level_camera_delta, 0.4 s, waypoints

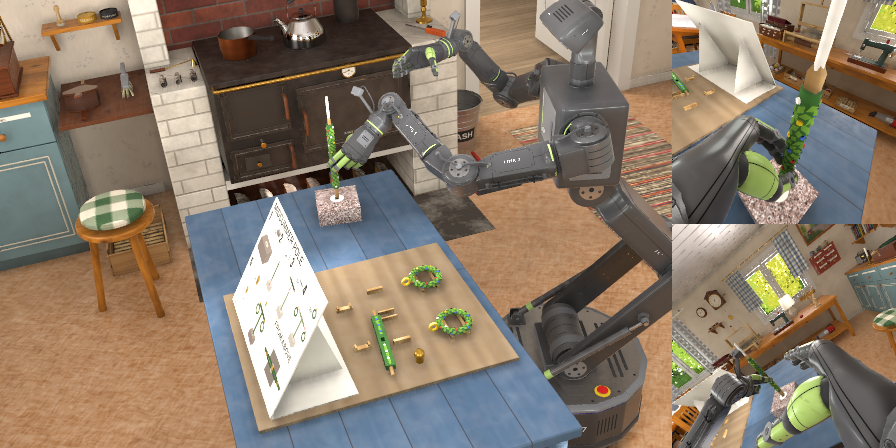R 152 887 2120, -26 24 -94, -96 -12 23, 96, tips 15 -12 123, 21 106 124, 4 106 125, -13 107 122, -28 104 102. L -101 1034 1867, -64 73 27, 35 -3 94, 15, tips 15 -32 124, 24 -61 126, 6 -62 125, -10 -43 56, -22 -41 51. Base. Camera 1199, -5 55 83, 100 9 0

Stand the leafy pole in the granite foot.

R500500499500500500500 L500502498498505500486t502485495i498510497m500505498r500500500l501501501 B500500500
